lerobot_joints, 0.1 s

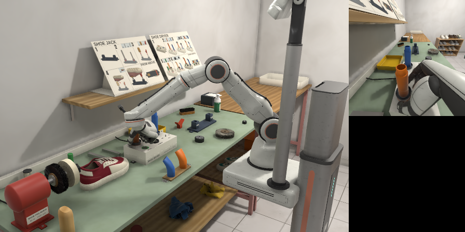R joints -39 38 90 -78 87 149, 676 219 94, 58 -9 -81, -13 -99 2, 41, tips 20 23 177, 21 107 178, 9 62 104, -14 58 88, -31 56 82. Torso joints 465. Base. Camera -444 1327 762, 59 -74 -32, -79 -62 0
{"j1.pos": -38.8, "j2.pos": 37.8, "j3.pos": 89.5, "j4.pos": -78.1, "j5.pos": 86.7, "j6.pos": 148.8, "grip.pos": 30, "thumb_x.pos": 19.8, "thumb_y.pos": 22.8, "thumb_z.pos": 176.8, "index_x.pos": 21.3, "index_y.pos": 107.2, "index_z.pos": 178.1, "middle_x.pos": 9.2, "middle_y.pos": 62.1, "middle_z.pos": 103.8, "ring_x.pos": -14.4, "ring_y.pos": 57.7, "ring_z.pos": 88.4, "little_x.pos": -31.0, "little_y.pos": 56.5, "little_z.pos": 81.9, "t1.pos": 465.0, "forward.pos": 0.0, "left.pos": 0.0, "turn_left.pos": 0.0}

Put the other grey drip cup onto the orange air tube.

{"j1.pos": -39.7, "j2.pos": 34.3, "j3.pos": 91.5, "j4.pos": -76.4, "j5.pos": 89.2, "j6.pos": 145.2, "grip.pos": 28, "thumb_x.pos": 20.0, "thumb_y.pos": 24.9, "thumb_z.pos": 176.8, "index_x.pos": 21.3, "index_y.pos": 107.4, "index_z.pos": 178.1, "middle_x.pos": 9.2, "middle_y.pos": 61.4, "middle_z.pos": 105.1, "ring_x.pos": -14.4, "ring_y.pos": 57.7, "ring_z.pos": 91.4, "little_x.pos": -30.2, "little_y.pos": 56.1, "little_z.pos": 83.3, "t1.pos": 465.1, "forward.pos": 0.0, "left.pos": 0.0, "turn_left.pos": 0.0}
